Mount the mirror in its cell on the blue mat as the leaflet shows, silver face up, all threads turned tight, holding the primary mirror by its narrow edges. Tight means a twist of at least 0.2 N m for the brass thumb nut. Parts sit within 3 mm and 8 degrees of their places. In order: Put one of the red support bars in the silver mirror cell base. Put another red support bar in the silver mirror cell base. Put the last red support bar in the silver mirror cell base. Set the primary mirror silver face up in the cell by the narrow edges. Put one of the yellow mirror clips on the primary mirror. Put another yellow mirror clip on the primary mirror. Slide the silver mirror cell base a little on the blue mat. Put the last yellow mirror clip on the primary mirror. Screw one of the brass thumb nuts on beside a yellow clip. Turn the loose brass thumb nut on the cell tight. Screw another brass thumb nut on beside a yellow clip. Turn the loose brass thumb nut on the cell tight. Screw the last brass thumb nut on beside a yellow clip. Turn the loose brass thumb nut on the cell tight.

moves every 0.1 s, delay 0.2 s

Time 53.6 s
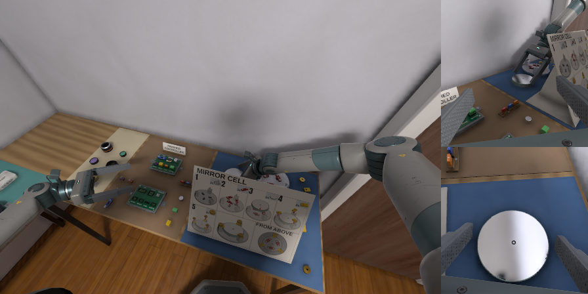C548 R516696377449580531553501585128e608590320 L415650346591516539542478412128e355614238

R500504499501500499460e495502502
R501501499500500499460
R501500499500500500460
R501499499500500500490
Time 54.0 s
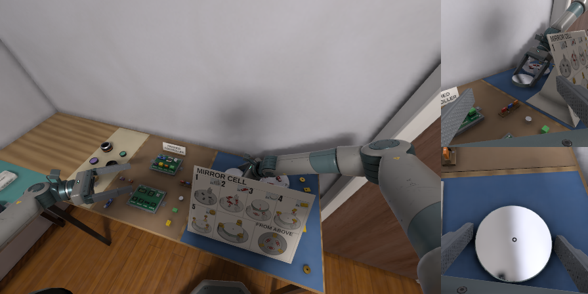C548 R516699377449580532553500585113e607591320 L415650346591516539542478412128e355614238

R501498499500501500490
R501490499500500500490
R502481501
R508471509
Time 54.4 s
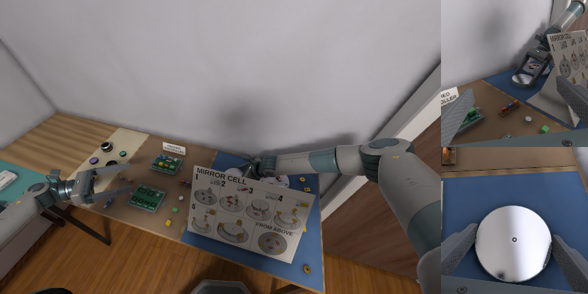C548 R517699377449580532553500585113e607591320 L415649346591516539542478412128e355614237

R515467518500501500500
R525466525500508500500
R530468526500517500500
R530473520500527500500
